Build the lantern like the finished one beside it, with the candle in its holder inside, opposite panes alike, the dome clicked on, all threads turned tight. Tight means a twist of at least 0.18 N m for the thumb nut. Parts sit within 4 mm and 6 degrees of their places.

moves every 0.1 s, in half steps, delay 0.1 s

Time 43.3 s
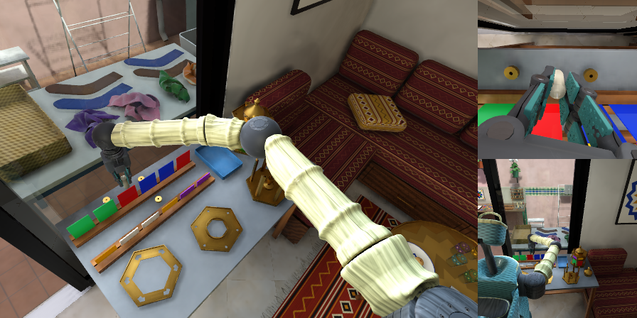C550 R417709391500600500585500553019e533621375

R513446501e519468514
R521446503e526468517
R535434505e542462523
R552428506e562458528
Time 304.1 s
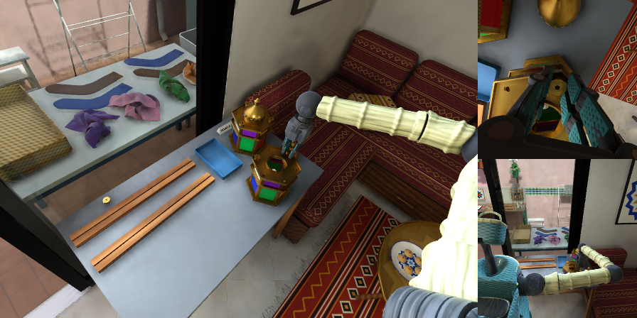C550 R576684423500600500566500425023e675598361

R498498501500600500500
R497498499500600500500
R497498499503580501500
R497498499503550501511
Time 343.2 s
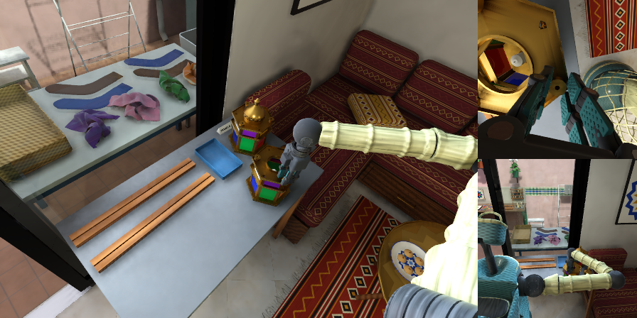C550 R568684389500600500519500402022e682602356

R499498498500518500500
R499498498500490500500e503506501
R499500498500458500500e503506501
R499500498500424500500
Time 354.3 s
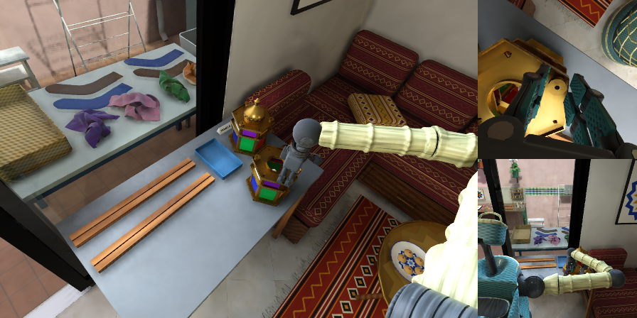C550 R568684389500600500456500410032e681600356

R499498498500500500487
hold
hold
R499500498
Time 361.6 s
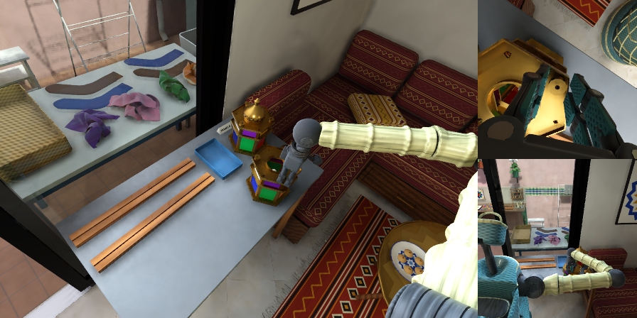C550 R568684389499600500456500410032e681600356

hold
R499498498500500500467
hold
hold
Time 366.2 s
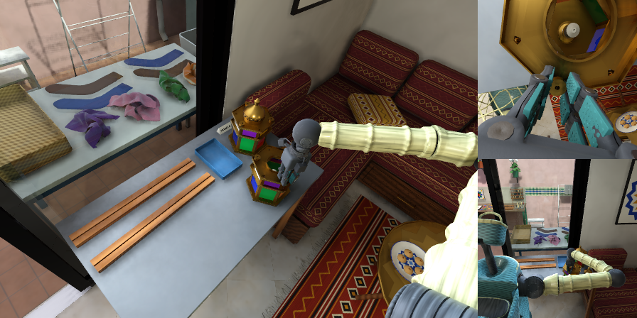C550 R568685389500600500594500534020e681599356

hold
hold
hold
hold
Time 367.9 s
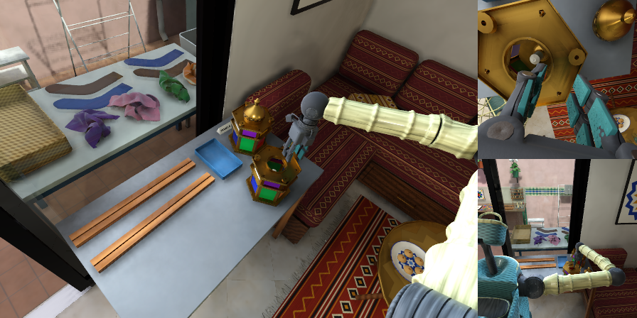C550 R577676417500600500594501535042e678594358

R529506594
R527510590
R525524584502502499503e460476527
R522538576e458486528
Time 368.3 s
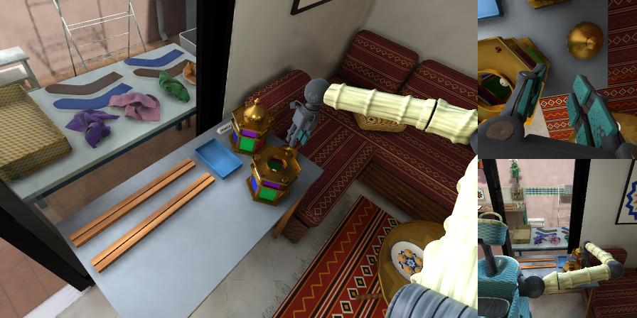C550 R583678435500600499594501535042e672588362

R519548564
R516554552
R511550538
R509540528
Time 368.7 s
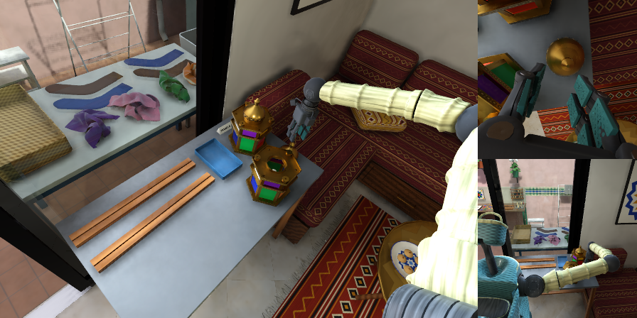C550 R587690452500600499594500535045e660585370

R506534516
R501528504
R499516498
hold
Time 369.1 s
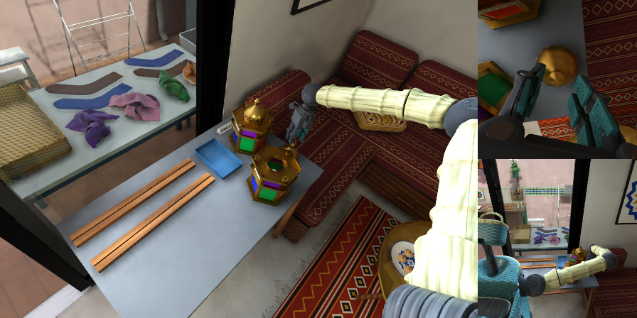C550 R589697455500600499594500535045e657586372

hold
hold
hold
hold
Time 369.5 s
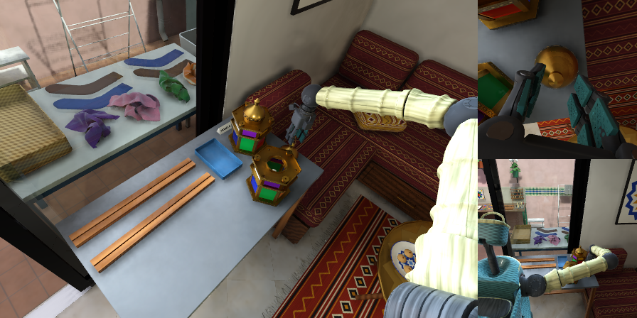C550 R589698455500600500594500535045e657586371

R497498495
R496498493
hold
hold
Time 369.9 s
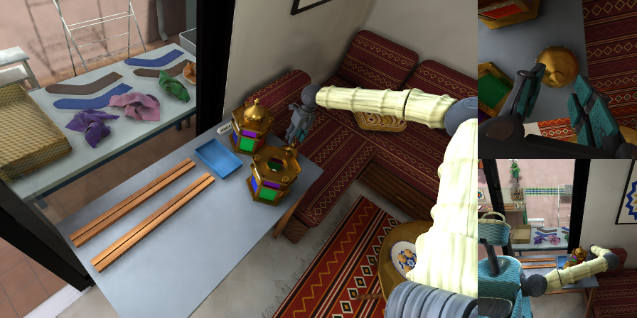C550 R588697455500600500594500535045e657585371

R498500497
hold
R499508498
R501522497
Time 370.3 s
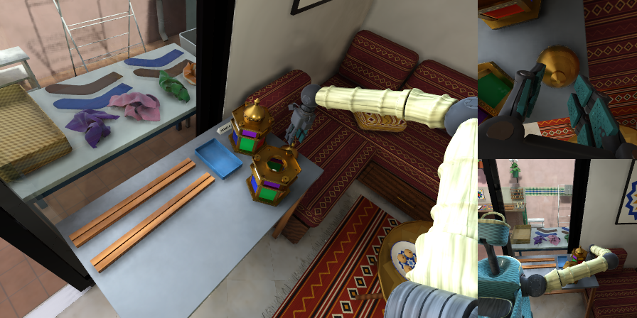C550 R588697455500600500594500535045e657585372

R501534497
R500540500e488520511
R502542499
R503538498
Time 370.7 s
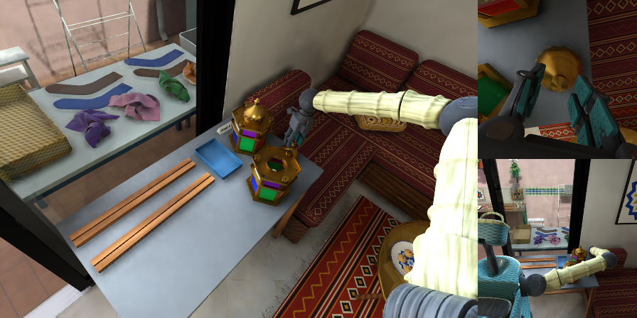C550 R588705454500600500594500535045e654588374

R500526500
R500512500
hold
hold
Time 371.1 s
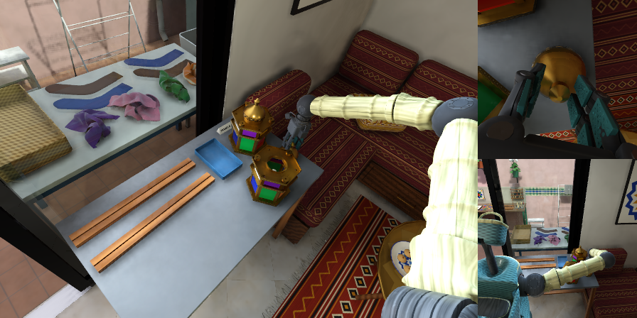C550 R588710454500600500594500535045e653589374

hold
R500500500500500500460
R500500500500500500460
R499498498500500500460
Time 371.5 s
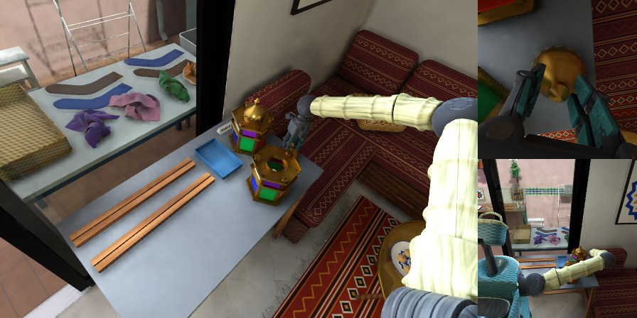C550 R588710455500600500594500535033e653589375

R499498498500500500478
hold
hold
hold
hold
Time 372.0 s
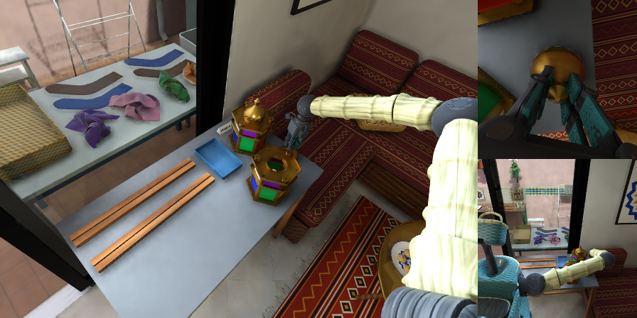C550 R588710455500600500594500534022e653589375

hold
hold
R502498499
hold
hold
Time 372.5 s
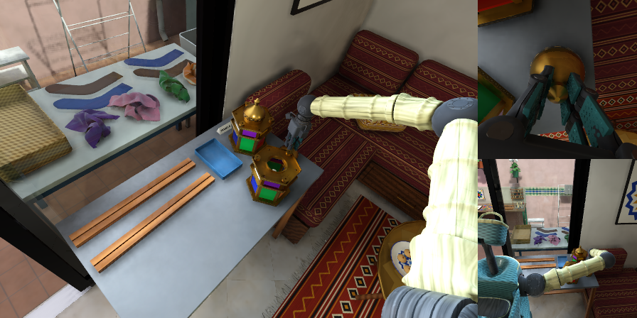C550 R589710455500600500594500535022e653589374

hold
R499476498
R498454497
R496432493e524492486
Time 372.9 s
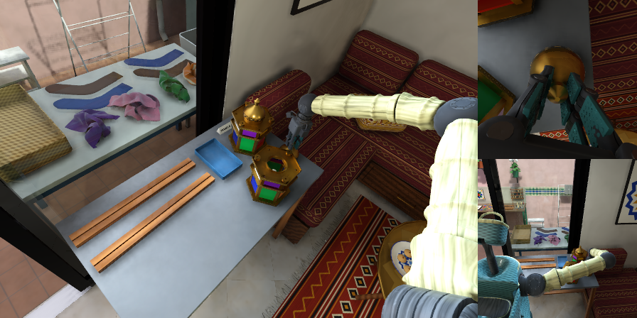C550 R589705455500600500594500535022e655588373

R493416490e529492483
R490406485
R487400480
R482398476
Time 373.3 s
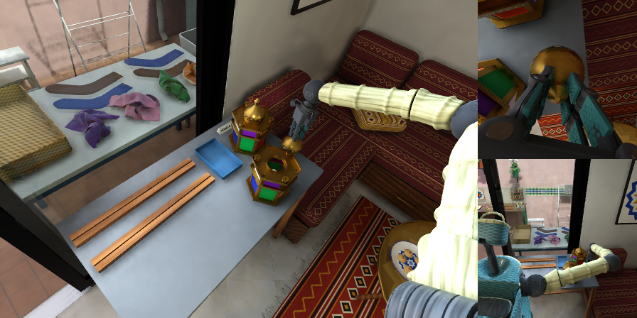C550 R588686453500600500594500534022e663584368

R481398472e527492479
R477402465e525500483
R473408456
R464424442
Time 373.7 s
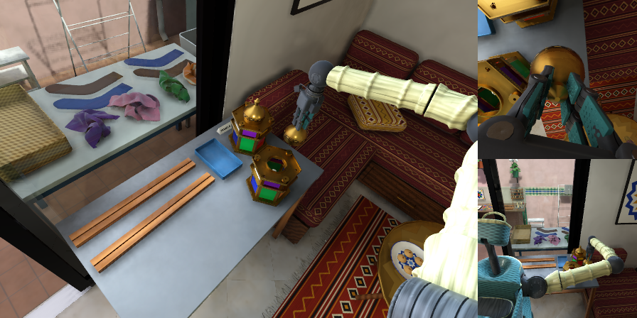C550 R584665446500600500594500534022e669582364

R456446428
R450472418
R447494410
R449508414e511518495
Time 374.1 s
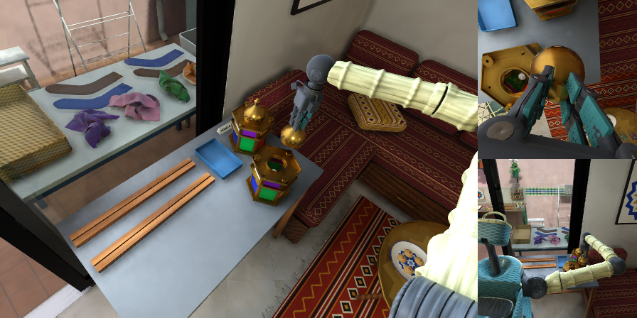C550 R575657431500600501594500534022e671581362

R455514422e508518497
R463516434e506514498
R469514444e504512499
R478514457
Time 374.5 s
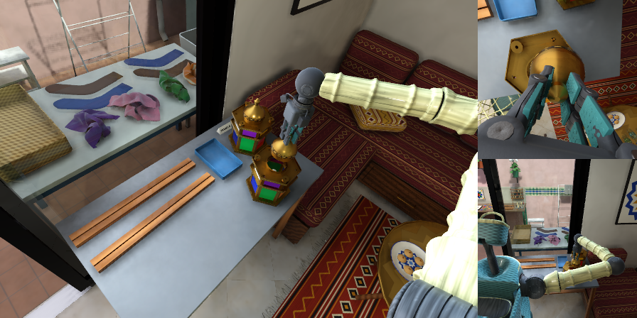C550 R565660413501600501594499534022e671582362

R487514470
R494514484
R500516493
R498508494
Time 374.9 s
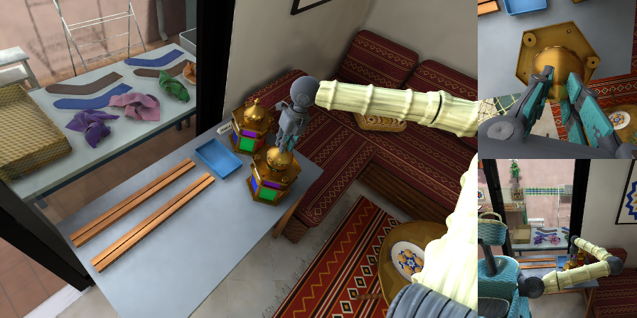C550 R563663409500600500594500534022e671582362

hold
hold
hold
hold
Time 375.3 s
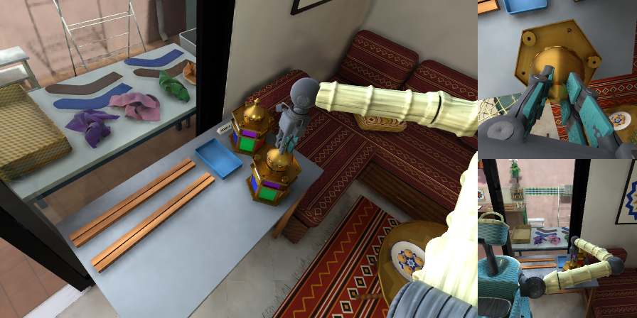C550 R563663408500600500594500534022e671582362

hold
R500502500
R501506502
R502510503
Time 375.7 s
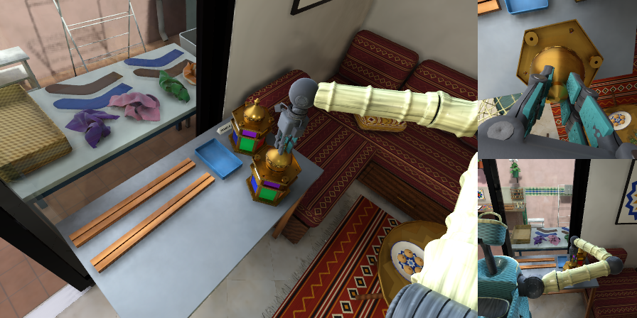C550 R562664408500600500594500535022e671582362

R501510502
R498508497
R497506495
R495506496
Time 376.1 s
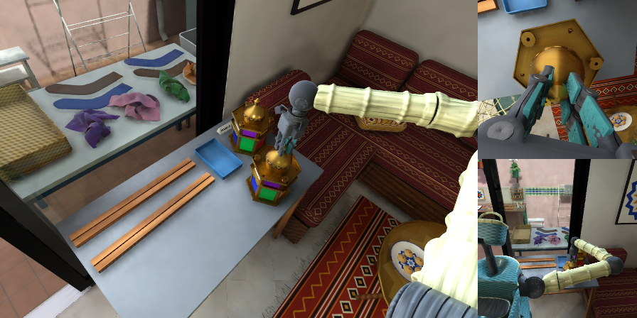C550 R562666408500600500594500534022e670582362

R496506498
R500506500
R502508499
R502508499
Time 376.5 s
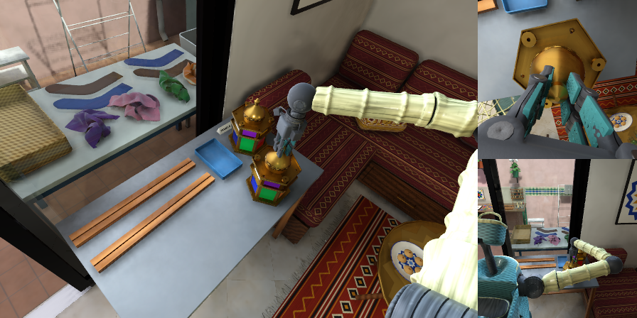C550 R562668408500600500594500534022e670582363

R499508498
R497506499
R498498497
hold
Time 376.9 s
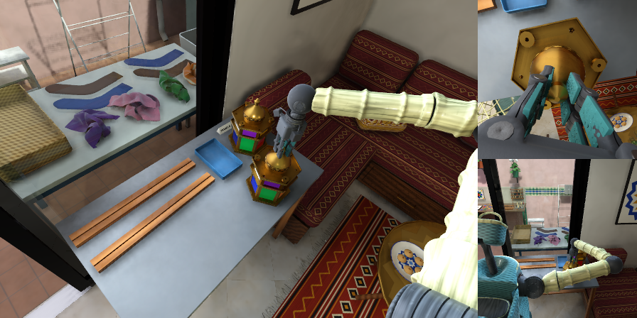C550 R562669408500600500594500534022e670582363

hold
hold
hold
hold
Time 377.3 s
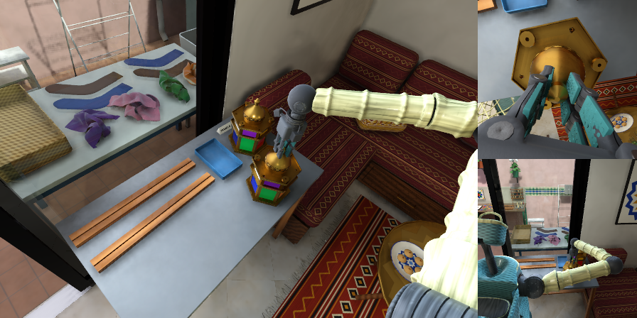C550 R562669408500600500594500534022e670582363

hold
R500504500
R499508498
R499514498
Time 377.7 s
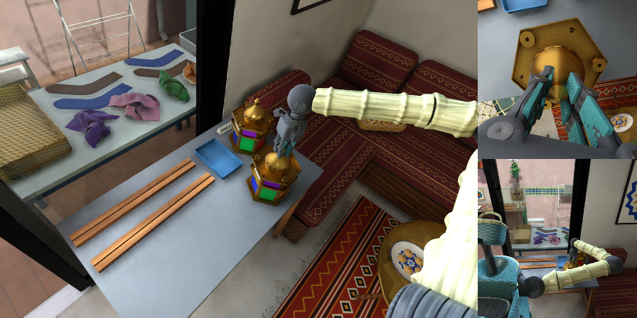C550 R562669408500600500594500534022e669582363

R499518498
R499522498
R502528499
R502532499
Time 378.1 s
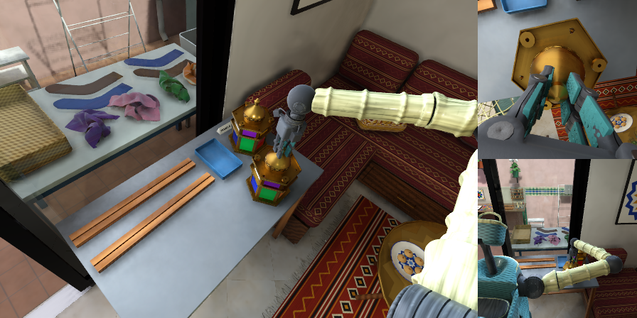C550 R562669408500600500594500535022e669582363

R501536497
R501540497
R498500501
hold
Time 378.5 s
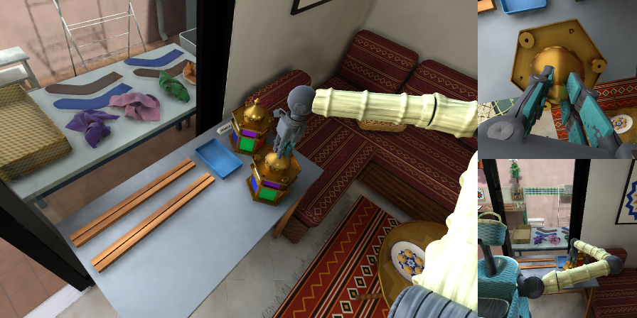C550 R562669408500600501594500535022e670582363

hold
R497500499500500500500
hold
hold
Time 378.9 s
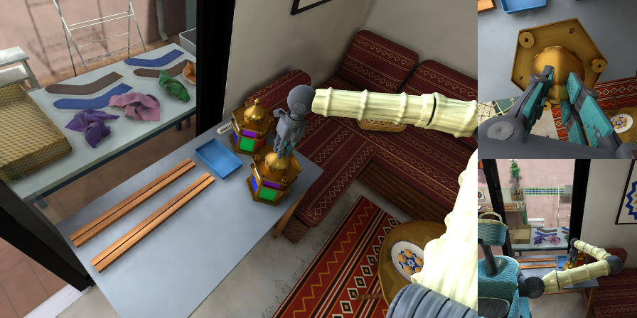C550 R562669408500600500594500535022e670582363

R498500497
R498498497
R498496497
R498494497
R498492497
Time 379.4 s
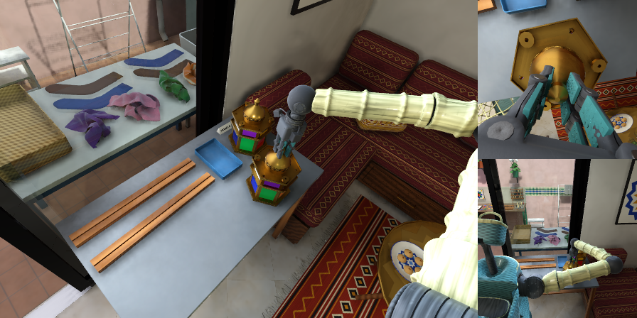C550 R562669408500600500594500535022e670582363

R499498498
hold
hold
hold
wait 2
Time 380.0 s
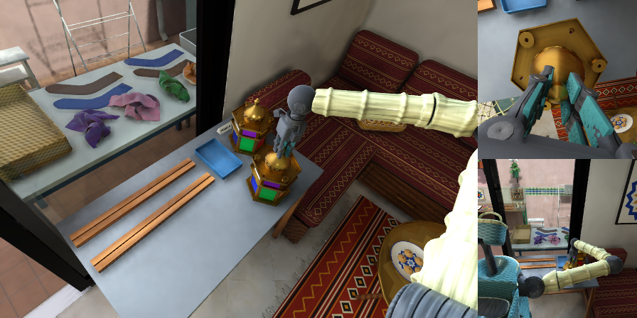C550 R562669408500600500594500535022e670582363

R499498498500500500538
hold
hold
hold
hold
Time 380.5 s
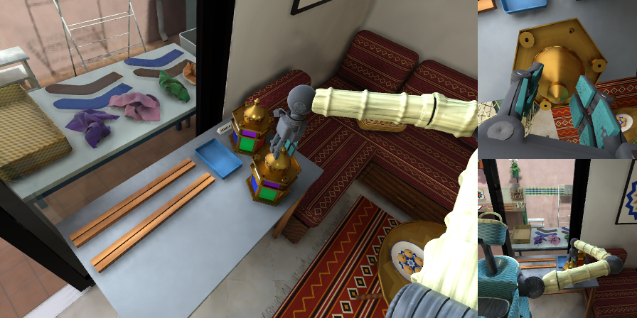C550 R562669408500600500594500535061e670582363

hold
R499496498
R499482498
R499462498
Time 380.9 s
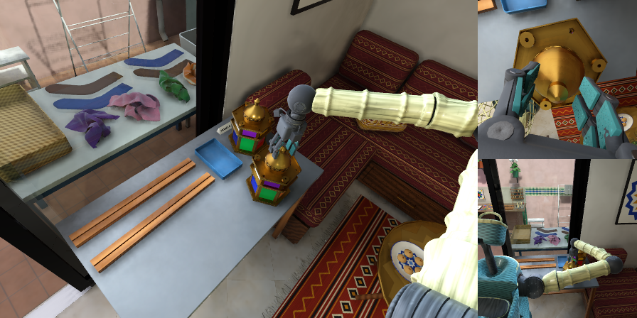C550 R562668408500600500594500535060e670582362

R498444497
R499436496
R499442491
R499454484499500498500
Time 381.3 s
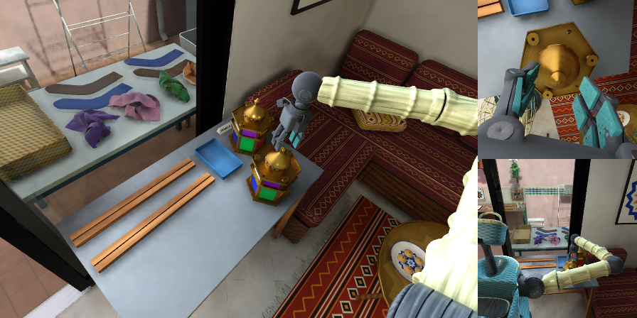C550 R562655407500600501594500535060e672580360

R499466474
R499474462
R498482451e516520492
R498486443e516524492
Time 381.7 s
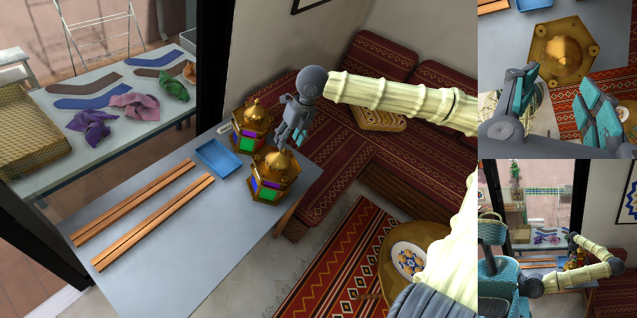C550 R562649399500600500594500534060e675582359

R499490448e519530492
R499490455e512534497
R498494465
R500496476
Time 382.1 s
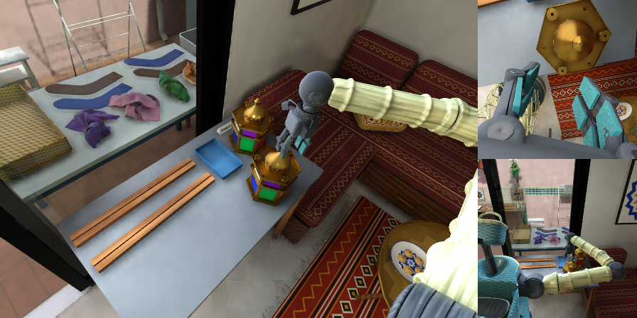C550 R562647390500600500594500535060e678588357

R498496487
hold
R499500498
hold
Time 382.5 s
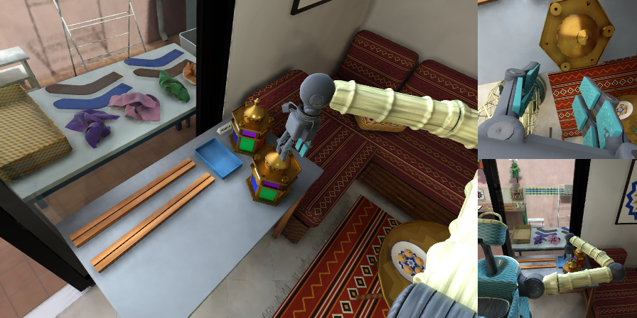C550 R562647388500600500594500534060e678589357

hold
hold
hold
hold
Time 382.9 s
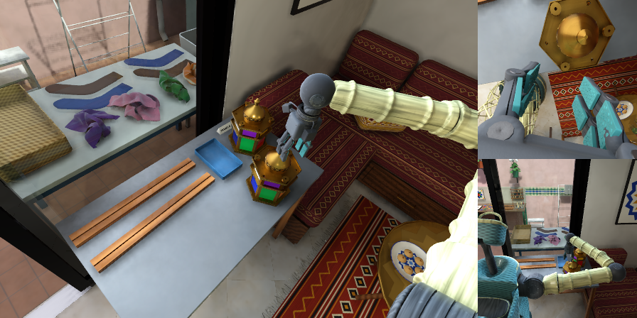C550 R562647388500600500594500535060e678589357

hold
hold
hold
hold
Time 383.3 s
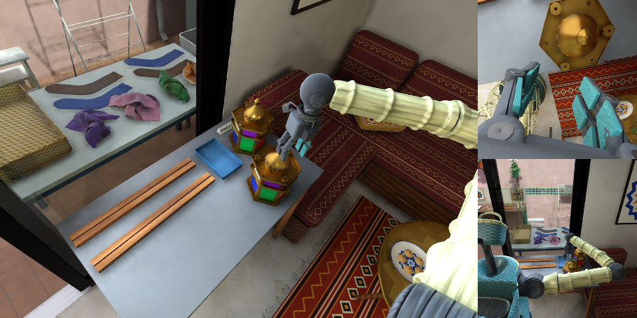C550 R562647388500600500594500535060e678589357

done
